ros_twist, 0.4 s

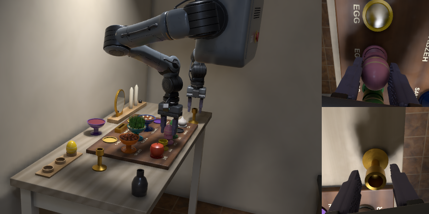R 215 -405 72, 0 0 -100, -98 -21 0, 47. L 219 -44 73, 0 0 -100, 100 -5 0, 41. Base. Camera -281 1340 634, 35 -89 -30, -92 -38 7

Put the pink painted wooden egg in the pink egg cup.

right_twist: {linear: {x: 0.002, y: 0.001, z: -0.002}, angular: {x: 0.00, y: 0.00, z: 0.00}}
right_gripper: {position: 0.042}
left_twist: {linear: {x: 0.000, y: 0.000, z: 0.000}, angular: {x: 0.00, y: 0.00, z: 0.00}}
left_gripper: {position: 0.057}
cmd_vel: {linear: {x: 0.000, y: 0.000}, angular: {z: 0.000}}
